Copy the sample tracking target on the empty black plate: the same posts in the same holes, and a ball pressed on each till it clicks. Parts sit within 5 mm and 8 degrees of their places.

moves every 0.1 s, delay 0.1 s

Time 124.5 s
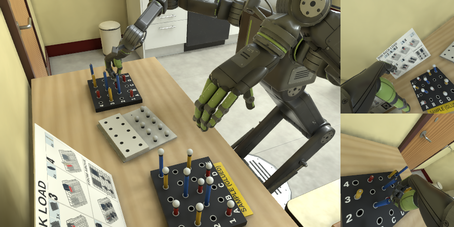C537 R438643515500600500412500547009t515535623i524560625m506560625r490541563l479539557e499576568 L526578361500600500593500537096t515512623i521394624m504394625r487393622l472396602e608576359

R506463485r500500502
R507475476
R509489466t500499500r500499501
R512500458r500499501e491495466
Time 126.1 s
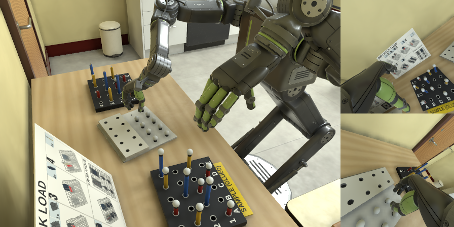C537 R465651460500600500412499547026t515526624i524567626m506567626r490540566l479539559e495582521 L526578361500600500593500537096t515512623i521394624m504394625r487393622l472396602e608576359

R501507501
R501503501
R501501501
hold
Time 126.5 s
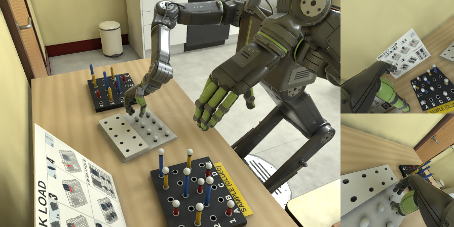C537 R466655459500600500412499547026t515526624i524567626m506567626r490540566l479539559e495584520 L526578361500600500593500537096t515512623i521394624m504394625r487393622l472396602e608576359

hold
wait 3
R500499502
hold
hold
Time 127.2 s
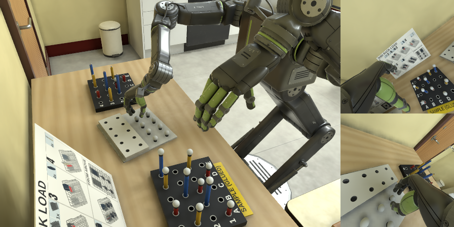C537 R465655459500600500412500547026t515526624i524567626m506567626r490540566l479539559e495584521 L526578361500600500593500537096t515512623i521394624m504394625r487393622l472396602e608576359

hold
R501504501
R501510501
R501513501
R501511502
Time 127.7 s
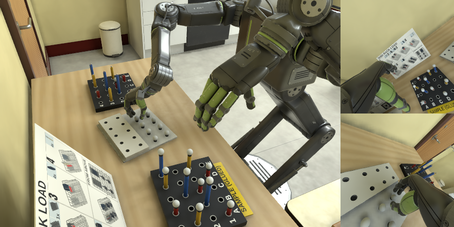C537 R466658459500600500412500547026t515526624i524567626m506567626r490540566l479539559e495586520 L526578361500600500593500537096t515512623i521394624m504394625r487393622l472396602e608576359

R501508502
R501505501
hold
hold
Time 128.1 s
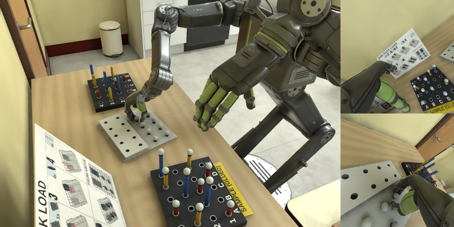C537 R466661459500600500412500547026t515526624i524567626m506567626r490540566l479539559e495587520 L526578361500600500593500537096t515512623i521394624m504394625r487393622l472396602e608576359

hold
Rt500505500i500494500m500494500
hold
Ri500494500m500494500
Rt500504500i500494500m500494500
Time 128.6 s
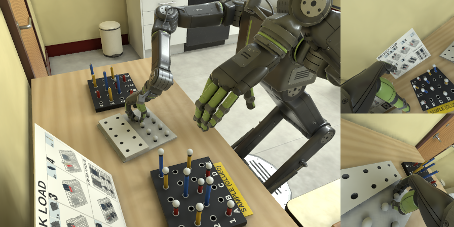C537 R466661459500600500412500547016t515530624i524561626m506561626r490540566l479539559e495587520 L526578361500600500593500537096t515512623i521394624m504394625r487393622l472396602e608576359

Rt500504500i500495500m500495500
Rt500504500
Rt499500500
Rt500504499i499497499m500497499
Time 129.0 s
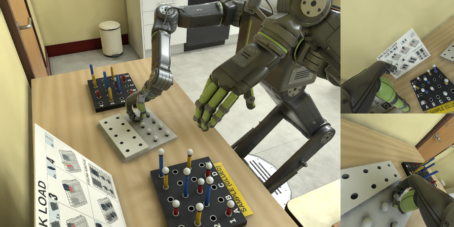C537 R466661459500600500412499547010t515532625i524558626m506558626r490540566l479539559e495587520 L526578361500600500593500537096t515512623i521394624m504394625r487393622l472396602e608576359

Rt501508497i499495498m500495497r500500497l501500498
Rt501509497
R501500501t501509498i499495499m500495498r500500497l501500497
R501500501t500507499r500500497l501500497
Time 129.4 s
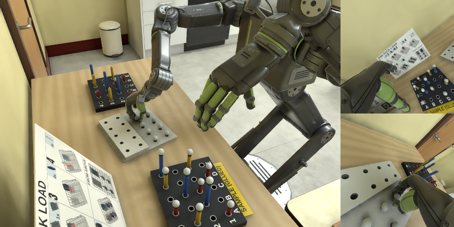C537 R466661460499600500412499547006t516535623i524556625m506556625r490540563l479539557e495587520 L526578361500600500593500537096t515512623i521394624m504394625r487393622l472396602e608576359

R501494501t500506499i499495499r500500497
R500484502m500495498r500500497l500500498
R500474510500501500500t500505498r500500497l500500498
R498469523500503500500t500505498i500497498m500497498l500501498
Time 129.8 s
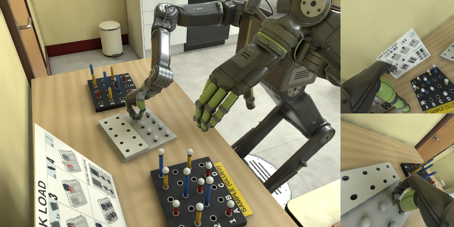C537 R466657460499600500412500547005t516535624i523555626m506556625r491540560l479539555e495586520 L526578361500600500593500537096t515512623i521394624m504394625r487393622l472396602e608576359

R496471536500505500500t500504499i500498499r499501498
R495478548500506500500t500505498l500501499
R494484554500507499500t500506498i499498499m499496499l500501499
R493488556500508499500t500507498i499497499r500501499
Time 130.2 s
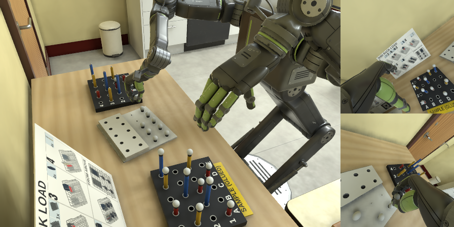C537 R464647476499600500415499553005t516535624i524555625m507556625r490540558l479540553e493578534 L526578361500600500593500537096t515512623i521394624m504394625r487393622l472396602e608576359

R491489555500508500500l500501499
R488490554501508500500r500501499l500501499
R483489554501508500500r500501499
R480490553500508500500
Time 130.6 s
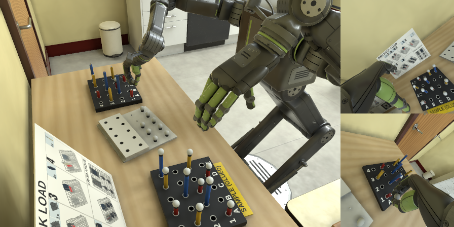C537 R459642500500600500422500563004t516535624i524555625m506555625r490541557l478541552e495575554 L526578361500600500593500537096t515512623i521394624m504394625r487393622l472396602e608576359

R477492552500508500500
R476495551501507500500r500501499e511498529
R478501545501506500500e510500524
R482510536500504500500e507505517
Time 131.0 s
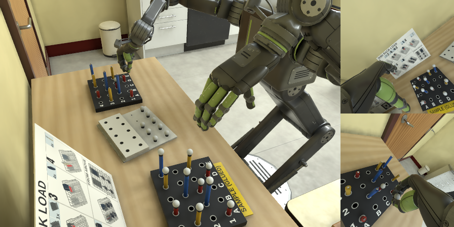C537 R449640521500600500430500571004t516535624i524555625m506555625r490542556l478542551e499575569 L526578362500600500593500537096t515512623i521394624m504394625r487393622l472396602e608576359

R488517525500503500500
R494517512
R499513504500501501500
R501508501
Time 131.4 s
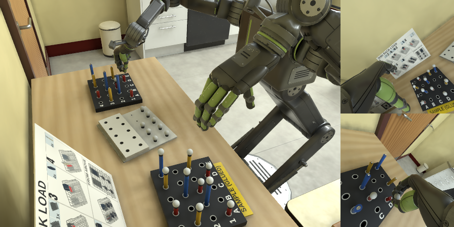C537 R444647530500600500433500574004t516535624i524555625m506555625r490543556l478542551e501578574 L526578362500600500593500537096t515512623i521394624m504394625r487393622l472396602e608576359

R501503501
hold
hold
R501499500
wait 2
Rt499507498
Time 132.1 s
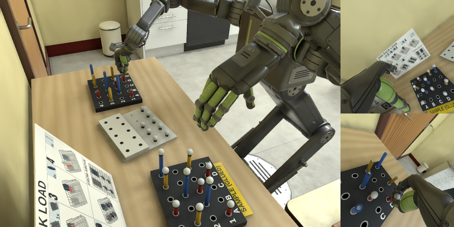C537 R444648530500600500433500574004t516535624i524555625m506555625r490543556l478542551e501578574 L526578362500600500593500537096t515512623i521394624m504394625r487393622l472396602e608576359

hold
hold
R501499500
hold
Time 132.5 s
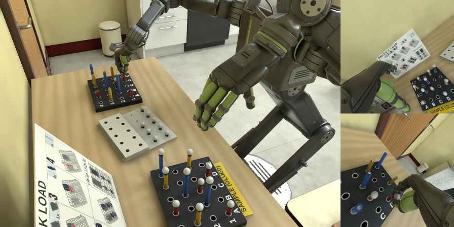C537 R444648530500600500433500574004t515536624i524555625m506555625r490543556l478542551e501578574 L526578362500600500593500537096t515512623i521394624m504394625r487393622l472396602e608576359

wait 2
R500500501
R499501501
R499502501
R500502501
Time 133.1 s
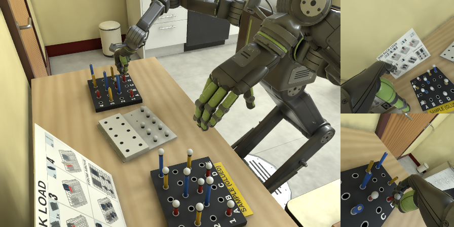C537 R444649530500600500433500574004t515536624i524555625m506555625r490543556l478542551e501579574 L526578362500600500593500537096t515512623i521394624m504394625r487393622l472396602e608576359

R500501501
R500501501
R501501501
R501501501
